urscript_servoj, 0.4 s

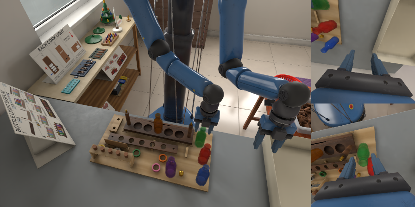R joints -52 33 58 0 -92 52, 414 218 142, 0 0 -100, 0 100 0, 48. L joints 30 17 102 6 -108 -27, 507 432 242, 20 0 -98, 0 100 0, 50. Torso joints 774. Base. Camera 936 157 855, -65 -20 -74, -26 96 -3
servoj([-0.9148, 0.5793, 1.0158, -0.0001, -1.5975, 0.9139]) # right
rq_move(126) # right
servoj([0.5157, 0.2949, 1.7736, 0.1036, -1.8851, -0.4734]) # left
rq_move(119) # left
set_torso([0.774])
set_base([0.000, 0.000, 0.0000])

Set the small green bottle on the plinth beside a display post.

servoj([-0.9140, 0.5765, 1.0019, 0.0040, -1.5746, 0.9133]) # right
rq_move(254) # right
servoj([0.5161, 0.2954, 1.7723, 0.1040, -1.8846, -0.4737]) # left
set_base([0.000, 0.000, 0.0002])
